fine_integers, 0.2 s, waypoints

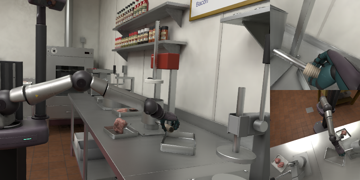R 179 813 955, -29 34 -89, 1 94 35, 31, tips 14 22 124, 21 68 125, 4 68 125, -13 66 122, -28 65 109. Camera 1199 78 1293, -89 44 -11, 44 90 5
17893,81285,95483,558,-28023,-5162,3137,1426,2180,12447,2096,6808,12504,392,6826,12492,-1271,6614,12173,-2757,6545,10918

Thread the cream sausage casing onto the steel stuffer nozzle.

14284,81547,95487,557,-28025,-5161,1622,1328,3300,12233,2104,6170,12434,410,6576,12487,-1232,6360,12172,-2742,6601,10915
